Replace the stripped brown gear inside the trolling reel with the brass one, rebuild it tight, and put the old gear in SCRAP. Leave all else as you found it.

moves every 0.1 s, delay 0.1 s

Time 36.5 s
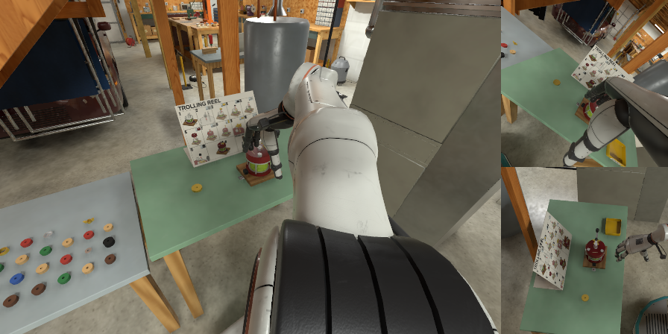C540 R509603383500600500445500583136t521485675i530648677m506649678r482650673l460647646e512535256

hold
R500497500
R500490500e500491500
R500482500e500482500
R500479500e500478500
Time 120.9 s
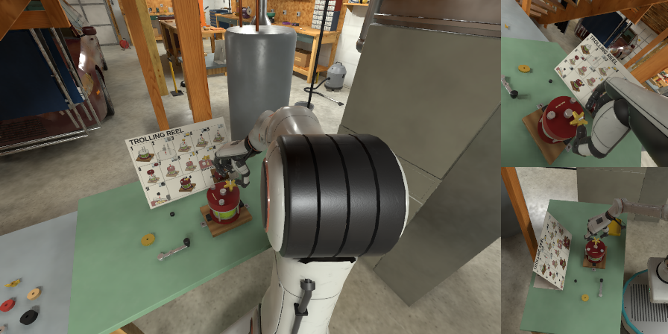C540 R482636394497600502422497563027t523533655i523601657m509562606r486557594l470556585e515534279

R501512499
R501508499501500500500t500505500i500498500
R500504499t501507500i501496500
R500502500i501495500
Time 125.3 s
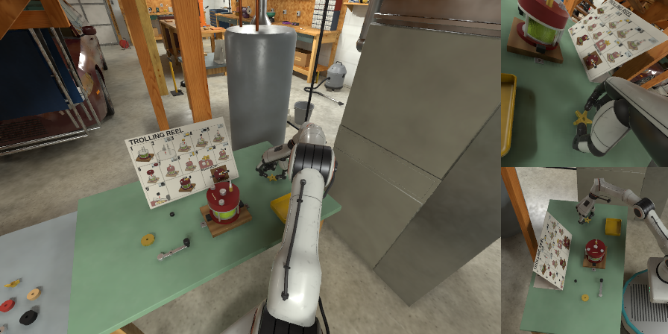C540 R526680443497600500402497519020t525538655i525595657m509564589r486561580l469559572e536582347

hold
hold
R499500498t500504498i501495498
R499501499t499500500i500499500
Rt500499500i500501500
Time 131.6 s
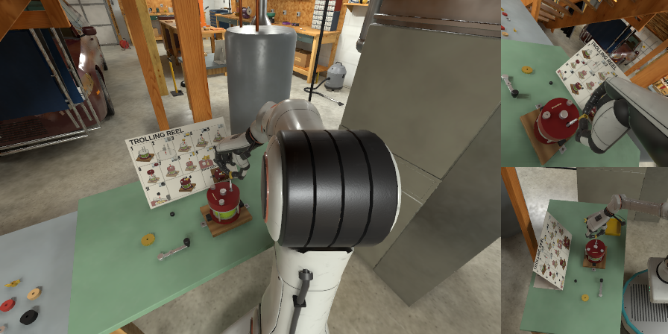C540 R483631397497600503417496555000t525551654i526580657m509564591r486561581l469558573e515535282

R514534534499499500500
R515534534500499500500
R515534533
R515534533
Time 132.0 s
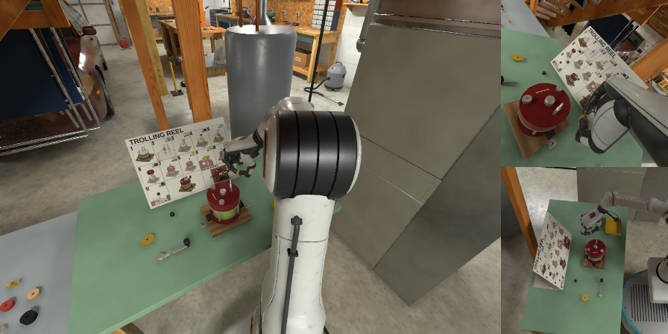C540 R489643411497600501416497554000t525551654i526580657m509564591r486561581l469558573e517539301

R514532533502500500500
R515533534502499500500
R515534534
R514534532
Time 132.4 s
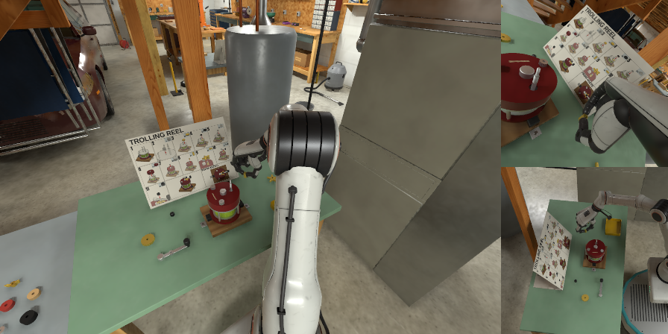C540 R495659425497600501415497552000t525551654i526580657m509564591r486561581l469558573e520548320

R510532525502500500500
R507530517
R504524508
R502516501
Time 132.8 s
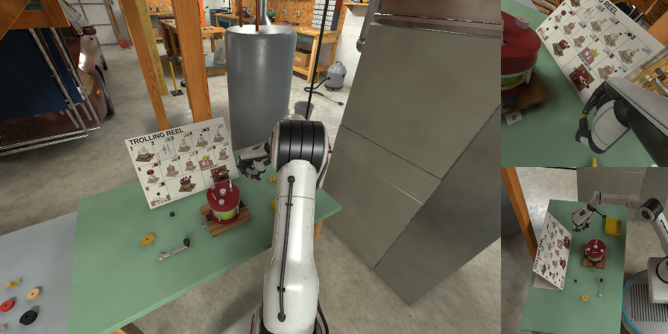C540 R500673437496600501415497552000t525551654i526580657m509564591r486561581l469558573e523559333

R500510499
R500507499
hold
hold
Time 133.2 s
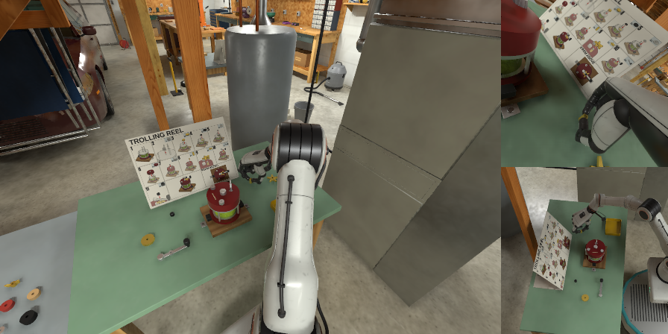C540 R501679438497600502415496552000t525551654i526580657m509564591r486561581l469558573e523562335

hold
R500500499t500502499i501497499
Rt500501500i500499500
Rt500499500i500501500
Rt500499500
Rt500498500i500502500
R500498499t501500500i500500499
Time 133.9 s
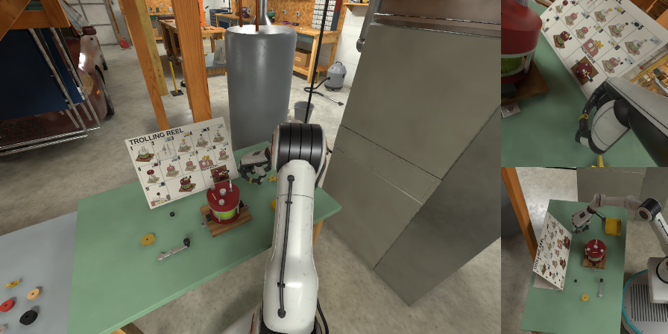C540 R501680438497600502415496552002t524549655i526581657m509564591r486561581l469558573e523562335

R500490499t500497500i499503500
R499481498500501500500t500497500i499504500
R499473495500510500500i500504500m500499502r500499502l500499502
R498471492500521500500t500499500m500499507r500497504l501498505
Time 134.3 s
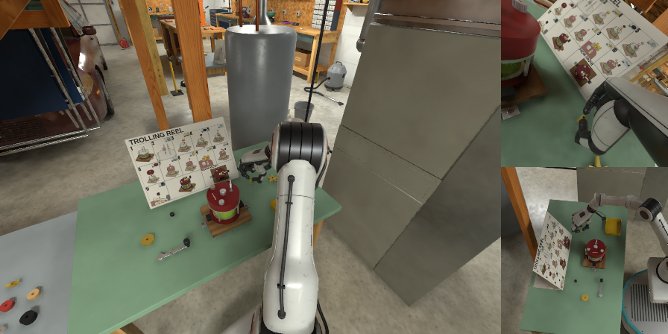C540 R501676437497600502415496553006t524547654i525584657m509564591r486561581l469558573e523560334

R497475490500530499500i500501500m500500508r500496505l500499504
R495482488500534499500m499500509r500498509l501497505
R495487489501531499500m499499507l501498504
R497490490501525499500r500501505l501498504
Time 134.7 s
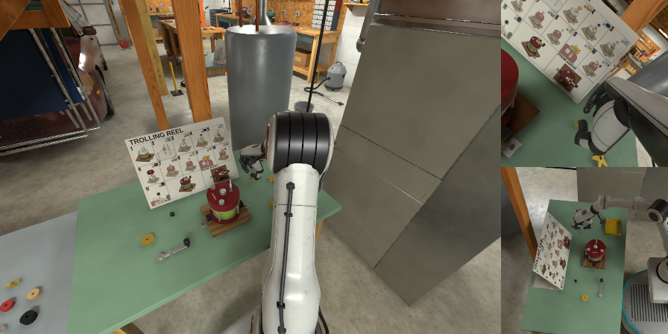C540 R500666434498600503443496582008t524546654i525587656m509563600r486556587l469556579e518548320

R498493492500520499500m500500503r500500503l501500503
R498494494500516499500r500500502
R498495495500513499500l500501502
R498495495500512499500
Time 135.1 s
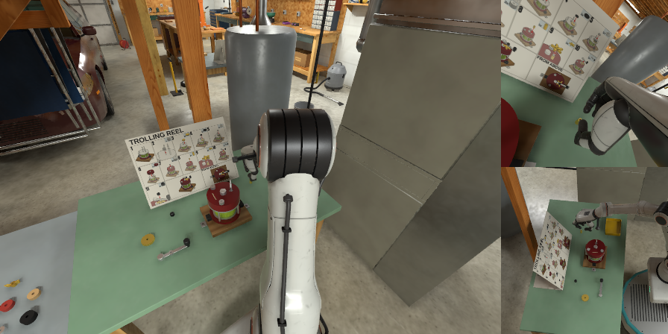C540 R499662431498600504473496596007t524546654i525587657m509562605r486557593l470554583e515543310

R498496496500510499500
R499496496500510499500
R499497497500509499500
R499497497500509499500
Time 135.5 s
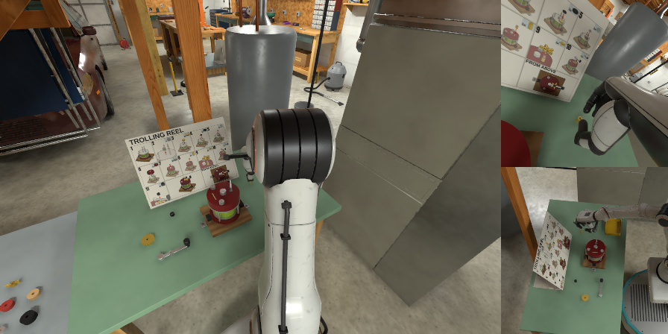C540 R498660429499600504490495599007t524546654i525587657m509562605r486557594l469555584e513541307

R499496496500510499500
R498495495500511500500
R498495495500513500500
R498494494500516499500
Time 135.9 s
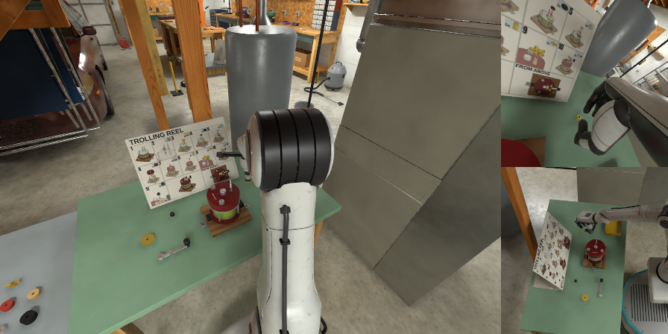C540 R497659428500600505505495600007t524546654i525587657m509562605r486557594l469555584e511540304

R498492492500522499500
R496489490500528499500
R495487489500533499500
R494485487499538499500
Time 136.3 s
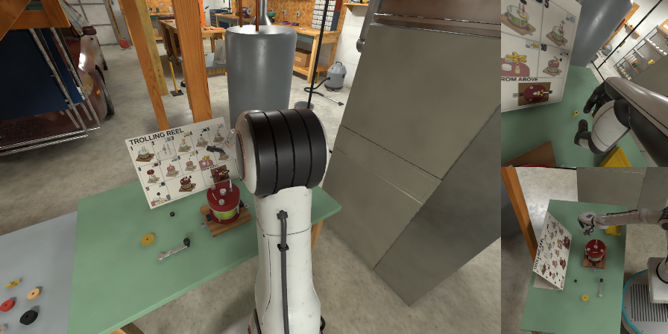C540 R496656425501600505537495593007t524546654i525587657m509562605r486557594l469555584e508540302

R493485485499540499500
R492485484499540499500
R492485484498540500500
R492485483497541500500
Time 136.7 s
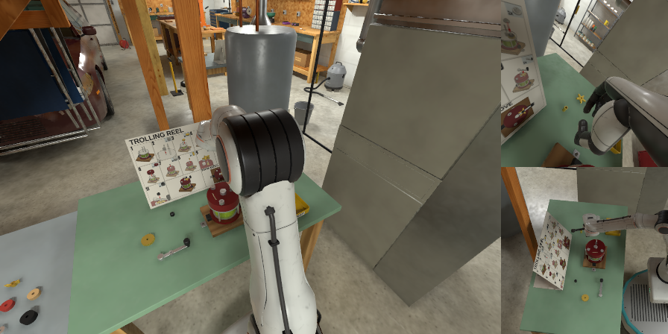C540 R493649419503600505583495556007t524546654i525587657m509562605r486557594l469555584e502542306

R491484482497541500500
R490482481498541500500
R490481480498540500500
R490481479497540501500
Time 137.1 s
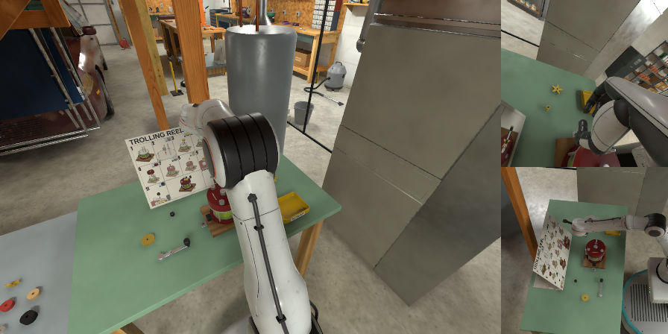C540 R490641412505600503600495497007t524546654i525587657m509562605r486557594l469555584e495548315

R490481479497540501500
R489481478497540501500
R486485472498534502500
R482489462498525502500
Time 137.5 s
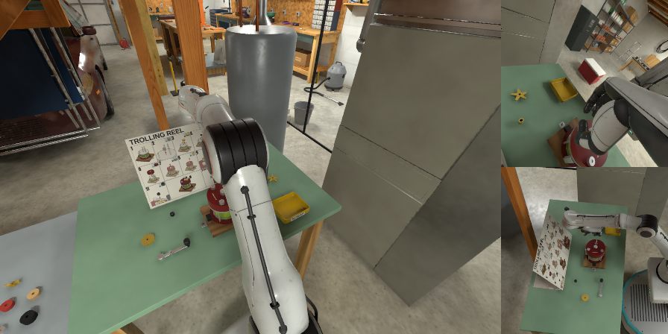C540 R486632403505600499580495441007t524546654i525587657m509562605r486557594l469555584e493554324

R479494452498515501500
R478498450498506501500
R481506455
R487517468
